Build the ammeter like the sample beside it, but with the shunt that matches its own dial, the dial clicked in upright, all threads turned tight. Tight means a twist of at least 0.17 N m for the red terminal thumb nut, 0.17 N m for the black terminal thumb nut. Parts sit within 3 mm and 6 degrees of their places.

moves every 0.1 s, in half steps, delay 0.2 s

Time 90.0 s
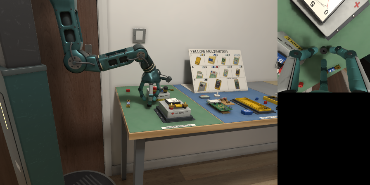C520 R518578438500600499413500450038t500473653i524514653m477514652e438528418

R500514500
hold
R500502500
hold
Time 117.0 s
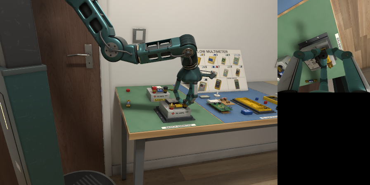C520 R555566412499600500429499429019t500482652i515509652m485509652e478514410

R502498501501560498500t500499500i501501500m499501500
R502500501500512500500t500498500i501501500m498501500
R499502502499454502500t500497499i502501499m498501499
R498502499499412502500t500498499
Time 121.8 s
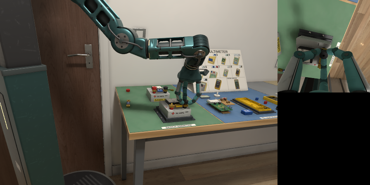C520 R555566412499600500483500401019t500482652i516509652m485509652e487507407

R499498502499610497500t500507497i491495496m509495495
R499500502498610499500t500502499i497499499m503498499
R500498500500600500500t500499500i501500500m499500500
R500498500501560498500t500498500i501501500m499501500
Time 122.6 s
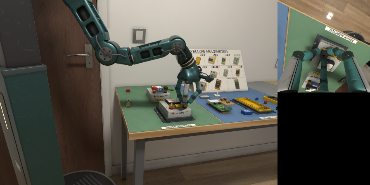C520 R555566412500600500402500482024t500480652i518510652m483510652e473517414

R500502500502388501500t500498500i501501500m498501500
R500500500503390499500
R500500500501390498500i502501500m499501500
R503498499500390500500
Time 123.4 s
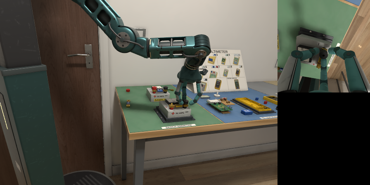C520 R555566412500600499509499400029t500477652i520512652m480511652e492503406

R499500502502488501500t500499500i496498500m502499500
R500500500500548500500t500502499i496498498m504497498
R499502497498590499500t500505498i493496496m509495495
R498502499500608500500t500509496i489493493m513492492
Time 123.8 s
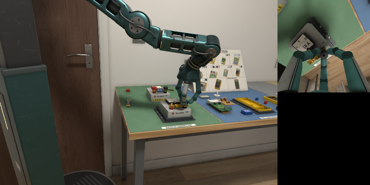C520 R555566412500600500552500415022t500481652i517510653m483510653e501493407

R499500502500610500500t500510496i488493494m513492493
R499500502500610500500
R499498502500610500500i489493494m512493494
R499498502501610498500
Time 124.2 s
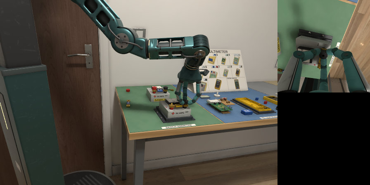C520 R555566412500600499483499401019t500481652i515508651m485509652e487507407

R499500502501610498500t500506497i492495496m509495496
R499498502500610500500t500502499i498499499m503498499
R501498503500600500500t500499500i501500500m499500500
R501498503501562498500t500499500i501501500m499501500
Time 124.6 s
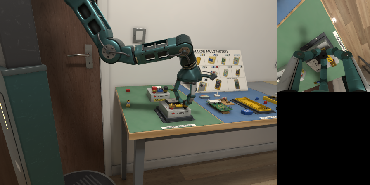C520 R555566412500600500412500453019t500481652i515508652m485509652e474517413

R502500501501512498500t500498500i501501500m498501500
R500502500499454502500t500497500i501501499m498501499
R498502499499412502500t500498500
R498500499500392500500
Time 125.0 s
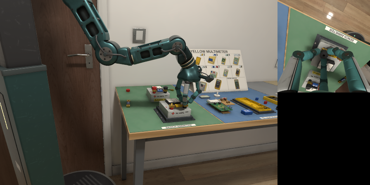C520 R555566412500600501401501486023t500480652i517510652m483510652e472518414

R500500500500390500500i502501500m498501500
R502498501500390500500
R503500499500388500500t500499501i502501501
R501500498500388500500m499501501
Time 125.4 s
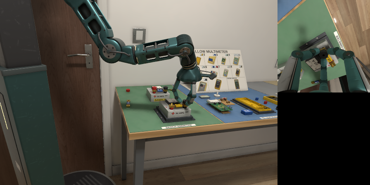C520 R555566412499600499442499419027t500478652i518511651m481511652e481512409

R501498498500390500500t500502501i499499501m502499501
R500498500502390501500t500505500i496498501m503498501
R499498502502400501500t500506500i496498500m504497500
R499498502502440501500t500506500i495497500m505497500
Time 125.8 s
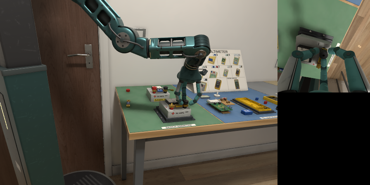C520 R555566412500600499520499402028t500478653i519511653m480511653e496499406

R499500502500490500500t500500499i499499499m505497499
R501502498498546499500t500503498i496498498m504498498
R501502498500588500500t500507496i491495495m509495495
R500500500500608500500t500512495i488493494m512493493
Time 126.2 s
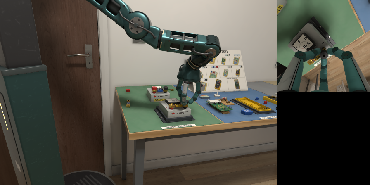C520 R555566412500600500552500414021t500481653i517510653m483510653e500493407

R499500502500612500500t500513494i487492493m512493493
R499500502501610498500t500513494m513492493
R500500500501610498500
R500498500500610500500t500512495
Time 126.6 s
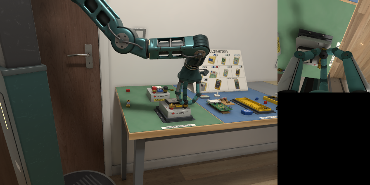C520 R555566412499600499483499402019t500482652i515509652m485509652e487507407

R499498502500610500500t500509497i491494496m509494496
R499500502500610500500t500503499i497498499m503498499
R500498500501600498500t500499500i501500500m499500500
R500498500501562498500i501501500m499501500
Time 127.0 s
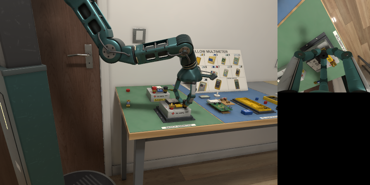C520 R555566412499600500417499445019t500482652i515509652m485509652e476516411

Rt500498499i502501499m499501499
Rt500497499i502501499m498501499
Rt500497500i503502500m497502500
Ri502501500m498501500
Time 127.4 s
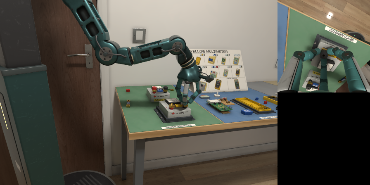C520 R555566412500600501401500489023t500480652i517510652m483510652e472518414

R499500502m498501500
Rt500499500i501501500
R497502501
Rt500499500
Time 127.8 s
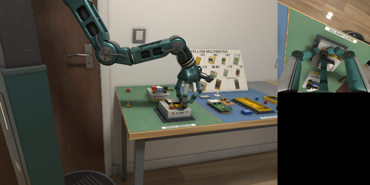C520 R555566412500600501401500489029t500477652i519511652m480512652e472518414

hold
hold
R500500500500456500500
R500500500499410502500
R501498498500392500500
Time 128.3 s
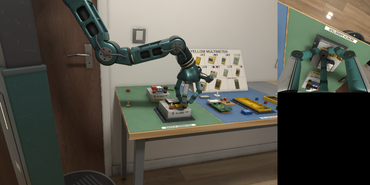C520 R555566412500600501401500488030t500476652i520512652m480512652e472518414

R501498498501390498500
R501500498501390498500
R502500501500390500500
R502498501500390500500
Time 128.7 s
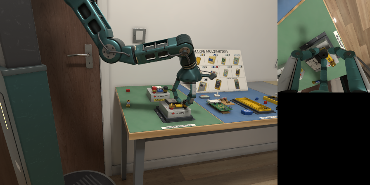C520 R554566412499600500433499426030t500476652i520512652m480512652e478514410

R503498499500390500500t500503500i498499500m502499500
R501500498500390500500t500505500i497498500m504498500
R500500500500396500500t500505500
R499498502502434501500t500505500i497498500m504498500
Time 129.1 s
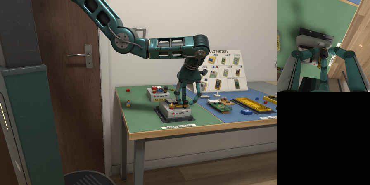C520 R555566412500600499517499401028t500478652i520511652m480511652e495500406

R499498502502484501500t500500499i496498500m504498500
R500500500500542500500t500499500m504498500
R500502500498586499500t500508497i491495496m509495496
R497502501500606500500t500517493i483490490m518489489
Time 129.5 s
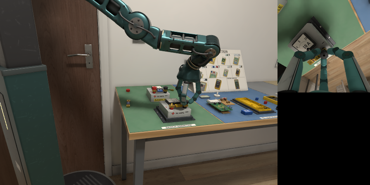C520 R555566412500600500549500413022t500481652i517510653m483510653e498496407

R497500501500612500500t500524488i476486483m525485482
R497500501500612500500t500522488i476486483
R499500502501612498500
R500498500501610498500
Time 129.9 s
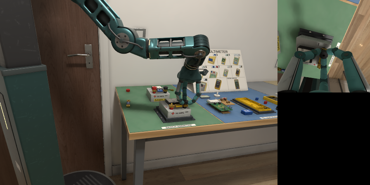C520 R555566412499600499485499401018t500483652i515509652m485509652e488507407

R498498499501612498500t500516492i482489489m518489488
R499498502498612499500t500506498i494496497m507496497
R499498502498604499500t500499500i501500500m499500500
R502498501499564497500t500499500
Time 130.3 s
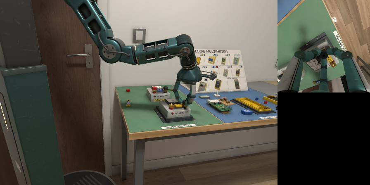C520 R554566412499600501412500452018t500483652i515509651m485509652e474517413

R502500501501516498500t500498500i501501500m499501500
R500500500500460500500t500498499i501501499m499501499
R498500499499416502500t500497499i502501499m497501499
R500500500499394502500
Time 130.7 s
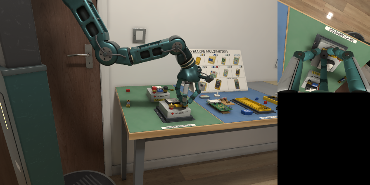C520 R554566412500600501401500483023t500480653i518510652m483510652e472518414

R502500501500390500500m498501500
R501500498501388498500t500499501i501501501m499501501
R501500498501390498500t500499501m499501501
R503498499500390500500
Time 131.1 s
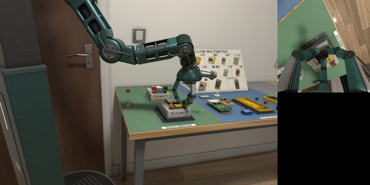C520 R554566412499600500440499420028t500478652i519511651m481511651e481512409

R503498499500390500500t500502500i499499500m502499500
R502500501500390500500t500505500i496498500m504498500
R499500502500398500500t500505500
R499498502502434501500t500505500i496498500m504498500
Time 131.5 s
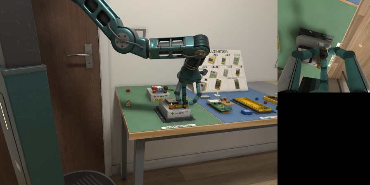C520 R555566412500600499507499400029t500477653i520512652m480511652e491503407

R499498502502482501500t500500499i496498500m500500501
R501500498500540500500t500499500i498499500m500500499
R501500498498586499500t500509496i491495495m511493494
R498500499500608500500t500517493i483490490m520488488
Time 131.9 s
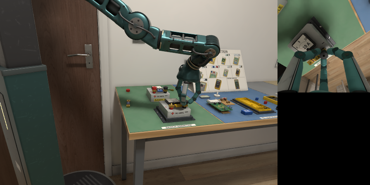C520 R555566412500600500549500413022t500481653i516509653m482510653e498496407

R497500501500610500500t500524488i476486483m526485483
R497500501500610500500t500522488
R499500502500610500500
R499498502501610498500
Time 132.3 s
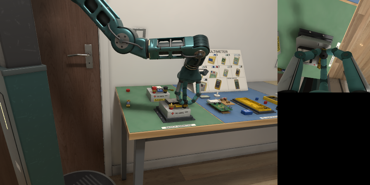C520 R555566412500600499485499401018t500483652i515508652m484509652e487507407

R497498501501610498500t500516492i482489489m519489489
R499498502500610500500t500506498i493496497m507496497
R499498502500604500500t500499500i501500500m499500500
R501498503498566499500t500499500
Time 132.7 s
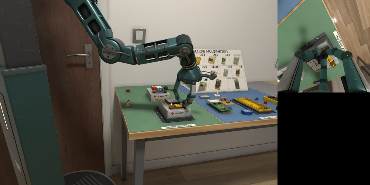C520 R555566412500600500418500443018t500483652i514508651m485509652e475516411

R500500500498518499500t500499499i501501499m499501499
R498500499499460502500t500498499i501501499m498501499
R498502499499414502500t500497499i502501499m497502499
R500500500500392500500t500497500m498501500
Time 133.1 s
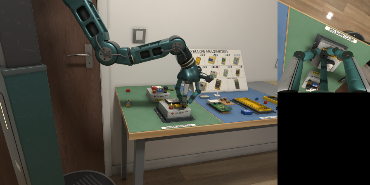C520 R555566412500600500401500484022t500481652i517510652m483510652e472518414

R500500500500390500500
R501500498500390500500i502501501m500500501
R501500498500390500500t500499500m499500501
R503498499500390500500
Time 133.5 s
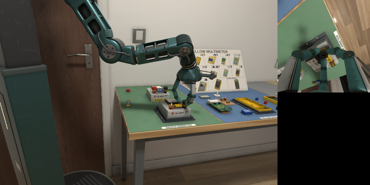C520 R554566412499600499440499420028t500477652i518511651m480511651e481512409

R503498499500390500500t500502501i499499501m501499501
R502500501502390501500t500504500i497498500m504498500
R499500502502396501500t500504500i496498500
R499498502502434501500t500506500i496497500m505497500
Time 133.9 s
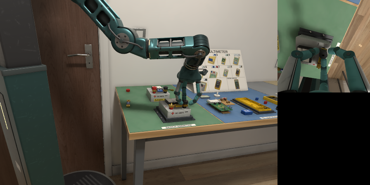C520 R555566412500600499507499400029t500477652i520511652m480512652e491503407

R499498502500476500500t500501500i496498500m504498500
Rt500503498i496498498m504497498
R498500499t500511494i486492492m515492491
Rt500519490i477487485m523487485
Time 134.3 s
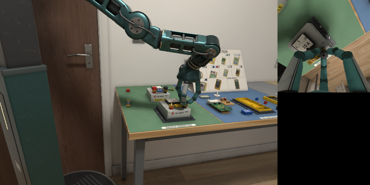C520 R555566412500600500554500416022t500481653i516510653m483510653e501493407

R500500500t500521489i474485482m525485482
Rm524486483
hold
R503498499
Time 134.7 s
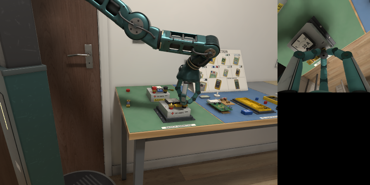C520 R554566412500600500554500416018t500483652i515509652m485509652e500493407

R504496497
hold
hold
hold
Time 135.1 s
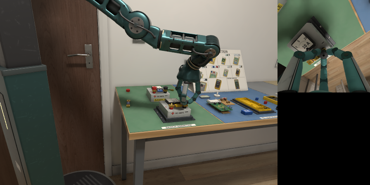C520 R555566412500600500554500416018t500482652i515509652m485508651e501492407

R500498500500544500500
R500498500500590500500
R500496500500610500500
R500498500500612500500
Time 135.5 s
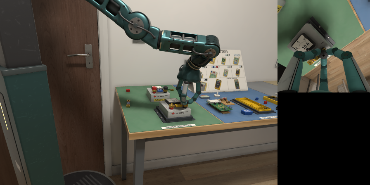C520 R555566412500600500544500410018t500482652i515509652m485509651e499495407

R500498500501610498500
R500496500501610498500
R500496500500610500500
R500498500500612500500t500515492i481489488m519489488
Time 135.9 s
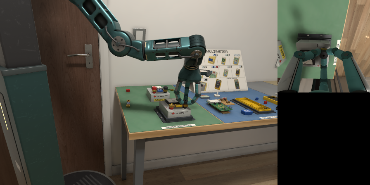C520 R555566412499600500465500406018t500482652i515509652m485509652e484509408

R500498500498612499500t500505498i494496497m507496497
R500498500499604497500t500499500i501500500m499500500
R502498501501566498500t500498500i502501500
R501498503500518500500t500498500i502501500m500500499
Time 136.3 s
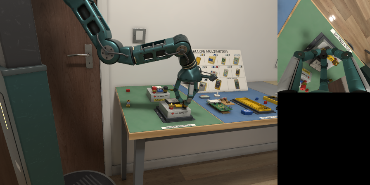C520 R555566412499600500405499469019t500482652i515509652m484509652e473518414

R499500502499464502500t500498500i502501500m500500499
R499502502499422502500t500498500i502501500m499500499
R500502500500404500500
R500500500500400500500t500502501i499499501m501499501
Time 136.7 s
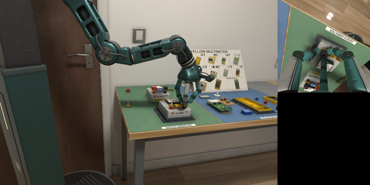C520 R555565412500600500403500477024t500480652i517510652m482510652e473518414

R501500498500400500500t500504501i497498501m502499501
R501500498502406501500m503498501
R500500500503442499500t500501500i495497500m504498500
R500498500501478498500t500502499i498499499m502499499
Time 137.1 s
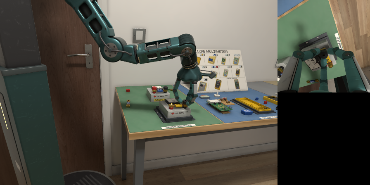C520 R555566412500600499442499419023t500480653i517510653m482510652e480513409

R500498500500496500500t500509496i489494494m511494494
R500500500499506502500t500515493i482490489m518490489
R500500500499542502500t500517491i480488487m520488487
R500498500500578500500t500518491i478487486m522487486
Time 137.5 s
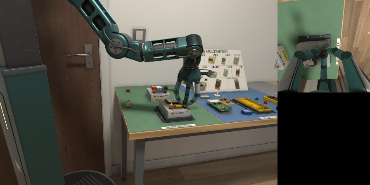C520 R555566412500600500465500406021t500481653i516509653m483510653e484510408

R498498499501596498500t500519490i477487485m523487485
R500498500501600498500t500520489i475486483m526485483
R500498500500602500500t500521489
R502498501500594500500
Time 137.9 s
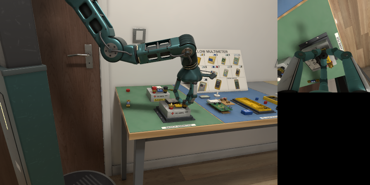C520 R555566412499600500427500432018t500483652i514508652m484509652e477515410

R502498501498560499500
R498498504498524499500
R498498504500506500500t500517491i475486483m528484482
hold
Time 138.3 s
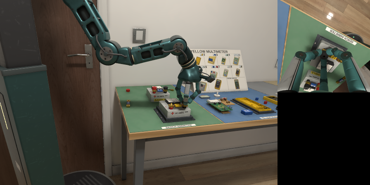C520 R555566412500600500401500487017t500486651i514508652m483510653e472518414

Rt500513493i480489488m522488487
Rt500505498i493496497m508496497
Rt500499500i501500500m499500500
Rt500499500m499501500
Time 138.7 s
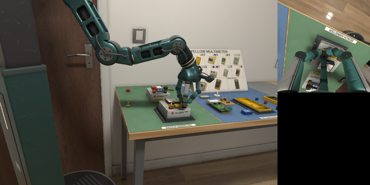C520 R555566412500600500401500488018t500485651i515508652m483510653e472518414

Rt500499499i501500499m498501499
Rt500498499i501501499
Rt500494500i504502500m496503500
Rt500492501i506503500
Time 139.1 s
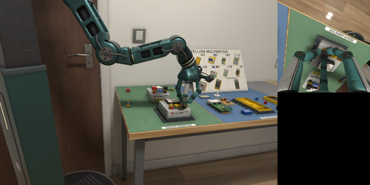C520 R555565412500600500401500488022t500483652i517510653m481511653e472518415

hold
Ri503501500
hold
hold
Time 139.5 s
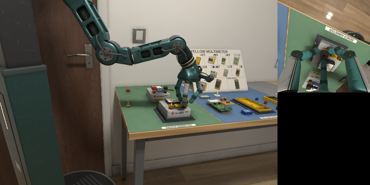C520 R555565412500600500401500489035t500475652i522513652m477513653e472518415

hold
hold
R498502499
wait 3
R499496502500492500500
R499490502500486500500t500498500i501501500m499501500
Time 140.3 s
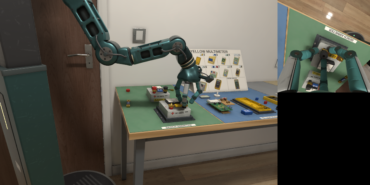C520 R555566412500600500401500489035t500475652i522513652m477513653e472518414

R500484500500490500500
R500480500501496498500
R495480504499494493500
R487484511500490484500
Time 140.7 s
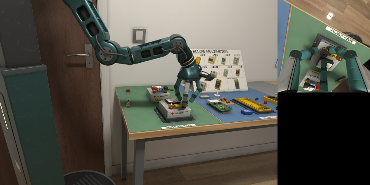C520 R555564412500600500402500482037t500473652i523513652m477514653e473518414

R476488524498484470500
R463492535497478458500
R450494551495472450500
R441494559494468447500
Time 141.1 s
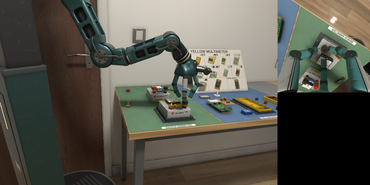C520 R553560414512599500404512475038t500473652i524514652m476514653e465521415

R437494566496464452500
R435496572496462461500
R431500579493458476500
R427504586490454490500
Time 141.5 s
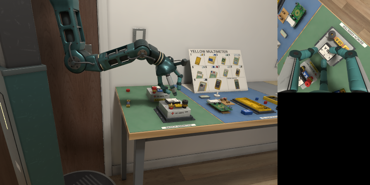C520 R540558428549587505425545451038t500473652i524514652m476514653e431528417

R425506589490450497500
R425508589489450499500
R425512589488448501500
R426514592488446501500
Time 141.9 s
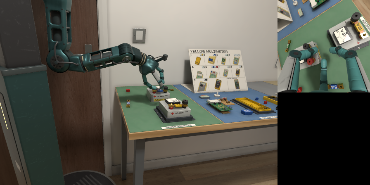C520 R525559447553583516450546426038t500473652i524514652m476514653e420527416

R426516592489444499500
R427520590489444499500
R428524589486446506500
R432524586478448516500
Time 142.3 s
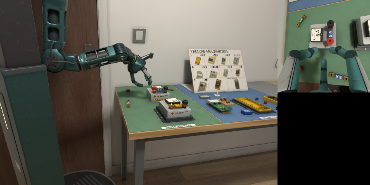C520 R511561464547584526479540411038t500473652i524514652m476514653e418527413

R442524580470452527500
R451524571463460535500
R460518558460470537500
R469514545462480534500
